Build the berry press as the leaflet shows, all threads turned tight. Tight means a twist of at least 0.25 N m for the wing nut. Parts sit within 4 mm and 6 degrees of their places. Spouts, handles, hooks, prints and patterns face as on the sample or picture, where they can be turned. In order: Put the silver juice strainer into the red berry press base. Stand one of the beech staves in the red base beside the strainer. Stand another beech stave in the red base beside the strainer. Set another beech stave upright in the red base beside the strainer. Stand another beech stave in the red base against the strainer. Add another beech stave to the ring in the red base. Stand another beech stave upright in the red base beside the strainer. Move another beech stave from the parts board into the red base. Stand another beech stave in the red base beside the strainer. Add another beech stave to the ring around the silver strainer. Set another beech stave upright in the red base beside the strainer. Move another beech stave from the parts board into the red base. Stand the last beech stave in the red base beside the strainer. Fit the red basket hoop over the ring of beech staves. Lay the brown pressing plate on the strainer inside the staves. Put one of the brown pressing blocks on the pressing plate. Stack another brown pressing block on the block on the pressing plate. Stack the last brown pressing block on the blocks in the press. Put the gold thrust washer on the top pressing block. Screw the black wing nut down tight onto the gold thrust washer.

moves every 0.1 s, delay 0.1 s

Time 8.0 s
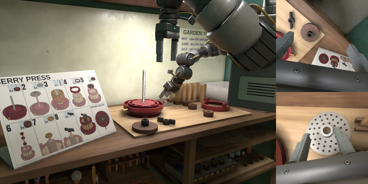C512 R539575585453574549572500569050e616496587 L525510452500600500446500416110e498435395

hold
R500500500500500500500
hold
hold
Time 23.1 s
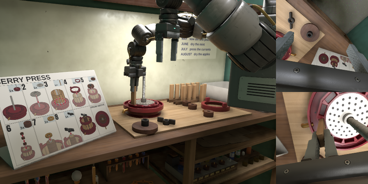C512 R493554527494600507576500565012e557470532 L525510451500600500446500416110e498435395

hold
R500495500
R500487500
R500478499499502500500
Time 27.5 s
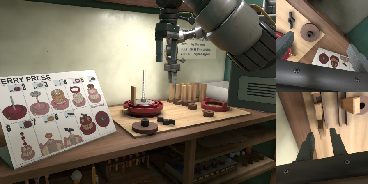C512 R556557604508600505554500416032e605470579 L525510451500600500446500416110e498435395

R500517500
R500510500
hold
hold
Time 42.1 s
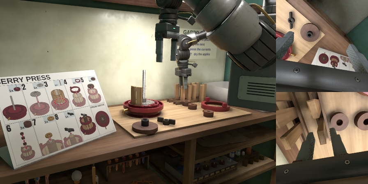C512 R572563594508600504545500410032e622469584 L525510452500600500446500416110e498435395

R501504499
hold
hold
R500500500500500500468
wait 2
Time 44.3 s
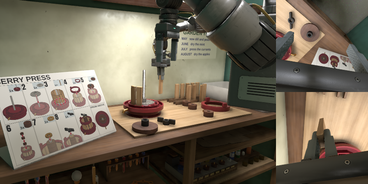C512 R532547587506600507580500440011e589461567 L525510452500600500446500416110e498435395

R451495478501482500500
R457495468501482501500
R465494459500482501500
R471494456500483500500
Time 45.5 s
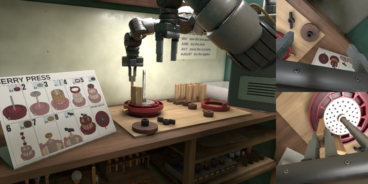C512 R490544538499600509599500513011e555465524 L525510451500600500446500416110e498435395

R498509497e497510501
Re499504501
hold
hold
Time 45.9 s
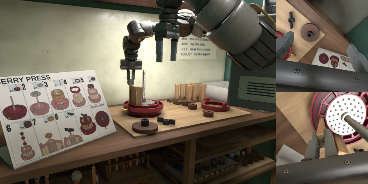C512 R489547536498600509598500518011e553468522 L525510452500600500446500416110e498435395

R501503499501500500500
R502506499
R502508499
R501508500
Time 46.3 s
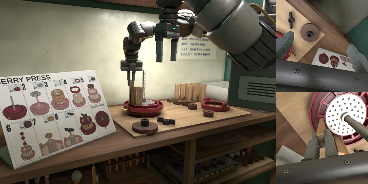C512 R489549536498600510598500518011e554469523 L525510451500600500446500416110e498435395

R500511500
R500513500
R500511500
R500507500
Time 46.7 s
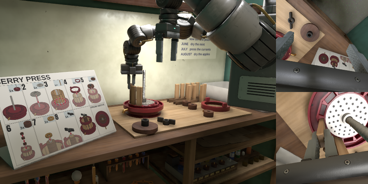C512 R489553536498600509598500518011e553471524 L525510451500600500446500416110e498435395

hold
hold
R500501500500500500510
hold
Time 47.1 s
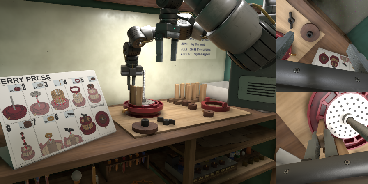C512 R489554536498600509598500518011e553472525 L525510451500600500446500416110e498435395

hold
hold
R501498500
R501491500
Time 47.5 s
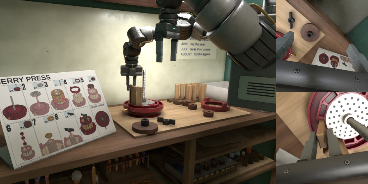C512 R489555536498600509598500518021e553472525 L525510452500600500446500416110e498435395

R500483500500501501500
R498473498499502504500
R497467495497503508511
R496472492495505512500
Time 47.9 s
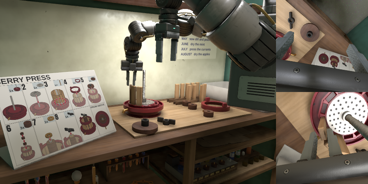C512 R489546535494599508599504516021e555468526 L525510451500600500446500416110e498435395

R497482491494506515500
R507490491494503516500
R521495490496498515500
R537501491499491511500
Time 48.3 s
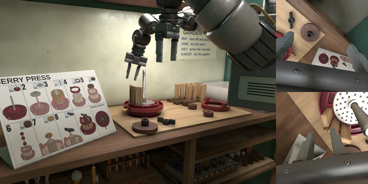C512 R492539531471596501595529510032e570460548 L525510452500600500446500416110e498435395

R548508494502486506500
R553513496504483502500e535496531
R553514497506482500500
R552515499507482498500
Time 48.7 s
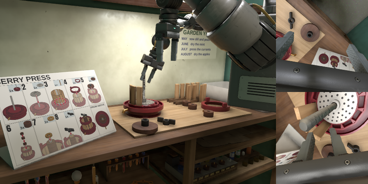C512 R513543529465593499588534533032e586458563 L525510452500600500446500416110e498435395

R550515500507482497500
R548515503507482497500
R546514506507481498500
R542512510506482498500e527502516
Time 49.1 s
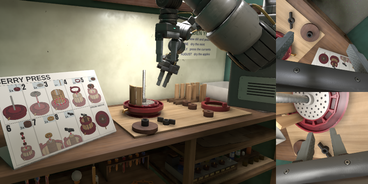C512 R531548530467594500578528556032e593459569 L525510451500600500446500416110e498435395

R539510514506482498500e529503516
R535509518506482499500e532507518
R531508521505481500500e537510519
R527506525504482500500
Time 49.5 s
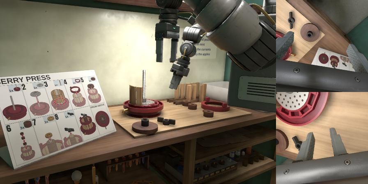C512 R547552537467595500560521577032e606461576 L525510451500600500446500416110e498435395

R523504530504482500500
R519503534504481500500
R515501537504481501500
R511500541503481502500
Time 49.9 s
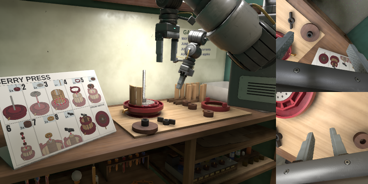C512 R557554550467594496536516592032e625467584 L525510452500600500446500416110e498435395

R508499544503481502500e536511505
R505498547502481502500e527507502
R503496549502481502500
R502496550503481502500e512509502
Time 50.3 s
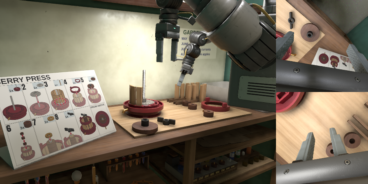C512 R560553570466594490509514599032e641472587 L525510452500600500446500416110e498435395

R502497550503481502500e505510502
R503498550503481502500
R504499550504481503500
R505500548505482504500e492503501
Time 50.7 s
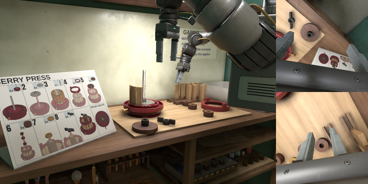C512 R561552591467593484481510598032e643475587 L525510452500600500446500416110e498435395

R507502544506484504500e492506502
R507504532506488503500
R505504519505493502500
R503502508503497501500
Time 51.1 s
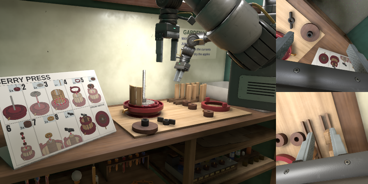C512 R563553608466592483461502592032e641477588 L525510452500600500446500416110e497435395

R501500502
hold
hold
R500507500
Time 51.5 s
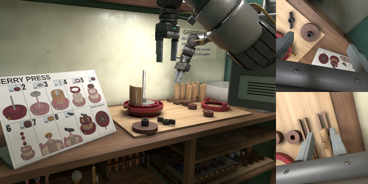C512 R564553609465593485459500591032e641477588 L525510451500600500446500416110e497435395

R501514500
R502521500
R501523501
R500517501
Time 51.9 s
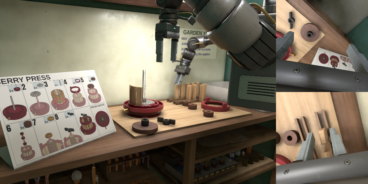C512 R564561609466593484459500591032e641481589 L525510452500600500446500416110e497435395

R500509500501501500500
hold
R500500499500500500500
hold
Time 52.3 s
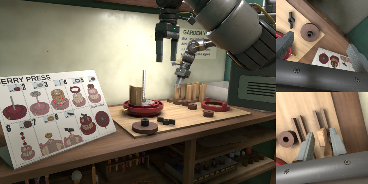C512 R564564609465593485460500592032e641482589 L525510452500600500446500416110e497435395

R500500500500500500468
hold
R500500500
hold
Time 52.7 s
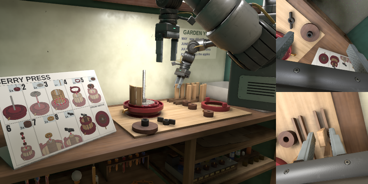C512 R564564609465593485460500592022e641482589 L525510452500600500446500416110e497435395

hold
hold
R500495500
R500487500
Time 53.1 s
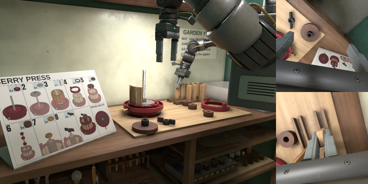C512 R564563609465593485460500592011e641482589 L525510452500600500446500416110e497435395

R497476495
R491465486500502500500
R484463475500503499500
R477470464500503499500
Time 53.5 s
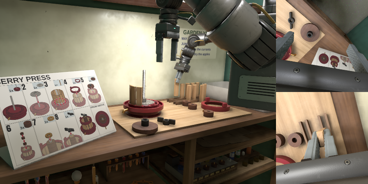C512 R562552605465593486462499592011e642478588 L525510452500600500446500416110e497435395

R472480457500503500500e489487497
R471487455499503500500e485489497
R471490454499503500500e480491497
R470493452500503500500e475491496
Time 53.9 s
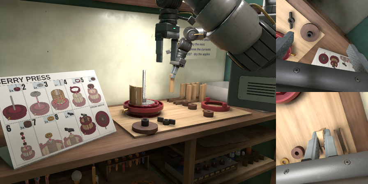C512 R550544587465593488466500594011e637473587 L525510452500600500446500416110e498435395

R469495452500503500500e471491495
R470496453499503500500e469492494
R470497452499503500500e466492492
R470498453500504500500e462493489
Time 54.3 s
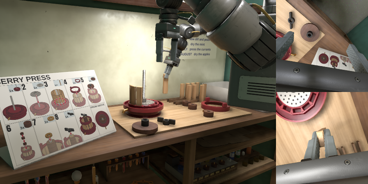C512 R537542566465593489471500596011e624469584 L525510451500600500446500416110e498435395

R470498453500503501500e459493486
R470499453500503500500e458493484
R470500453500503500500e456493480
R470501453500503500500e456495477
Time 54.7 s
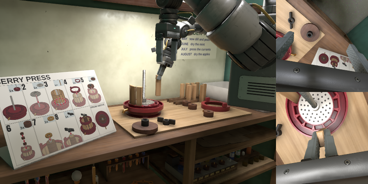C512 R524541546464593491476500597011e607465578 L525510452500600500446500416110e498435395

R471503454500503501500e457497475
R471505454500504501500e457500473
R477508463500503500500e465502476
R484510475500502500500
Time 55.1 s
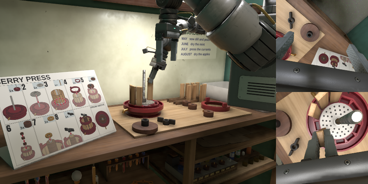C512 R512543526463593493481500598011e588464568 L525510451500600500446500416110e498435395

R492509489
R498504497
hold
hold
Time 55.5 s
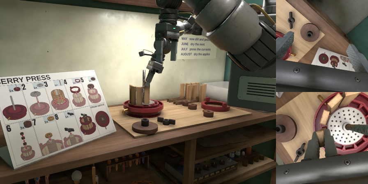C512 R509546521463593494482500598011e581466563 L525510452500600500446500416110e498435395

hold
R498503500499501500500
R498507501499502500500
R499509501
